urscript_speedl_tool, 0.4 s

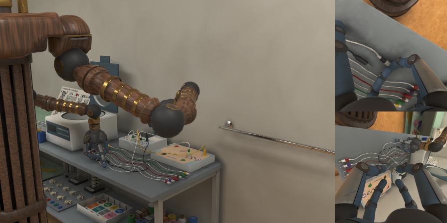R -54 483 1645, -52 70 49, 13 -50 86, 44, tips 0 -32 179, 32 0 179, 0 32 178, -32 0 179. L -411 749 1921, 0 100 1, -88 0 -47, 0, tips 0 7 163, 140 0 162, 0 -8 163, -145 0 158. Base. Camera 755, 0 24 97, 100 1 0

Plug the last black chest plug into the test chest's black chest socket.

speedl(in_tool([0.041, 0.035, 0.026, 0.00, 0.00, 0.00]), a=5) # right
rq_move(196) # right
set_thumb([0.000, 0.000, 0.000]) # right
set_index([0.000, 0.000, 0.000]) # right
set_middle([0.000, 0.000, 0.000]) # right
set_ring([0.000, 0.000, 0.000]) # right
speedl(in_tool([0.000, -0.001, -0.014, 0.00, 0.00, 0.00]), a=5) # left
rq_move(255) # left
set_thumb([0.000, -0.005, -0.003]) # left
set_index([-0.008, 0.000, 0.006]) # left
set_middle([0.000, 0.008, -0.006]) # left
set_ring([0.010, 0.000, 0.007]) # left
set_base([0.000, 0.000, 0.000])
